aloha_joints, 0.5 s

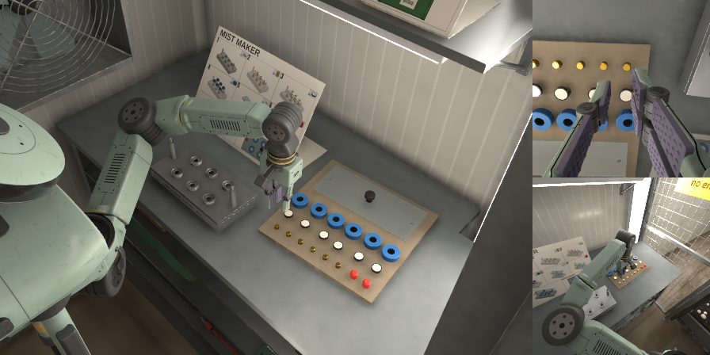R joints -38 109 71 103 67 104 102, 658 -132 121, 0 0 -100, -13 99 0, 22. Torso joints 575. Camera 33 -721 1074, 49 50 -71, 71 -70 0
[-0.671, 1.895, 1.234, 1.793, 1.165, 1.810, 1.783, 0.18, 0.575]

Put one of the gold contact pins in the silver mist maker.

[-0.681, 1.884, 1.246, 1.805, 1.183, 1.797, 1.791, 0.18, 0.575]
